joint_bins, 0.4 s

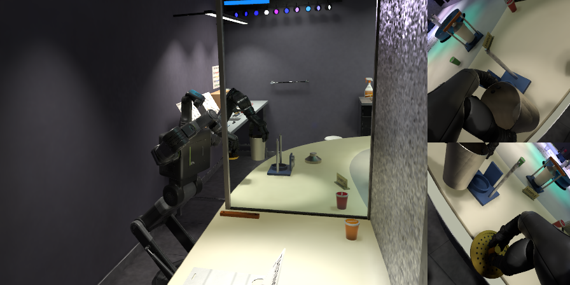R joints 124 34 -77 128 -87 80 -116, 331 -16 150, 0 0 -100, 81 58 0, 7, tips 15 33 124, 25 53 126, 7 56 125, -11 43 56, -22 41 51. L joints 3 130 36 128 113 -60 50, 365 215 181, 0 0 -100, -99 16 0, 79, tips 15 1 124, 23 -93 125, 6 -93 125, -10 -43 56, -22 -42 51. Torso joints 233. Base. Camera 1364 -1619 663, -56 79 -23, 82 57 -5

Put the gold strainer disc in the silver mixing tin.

128 129 128 128 128 128 128 0 129 129 128 128 128 128 128 128 128 128 128 128 128 128 128 128 129 128 128 128 128 128 170 128 128 128 128 128 128 128 128 128 128 128 128 128 128 128 128 118 147 132
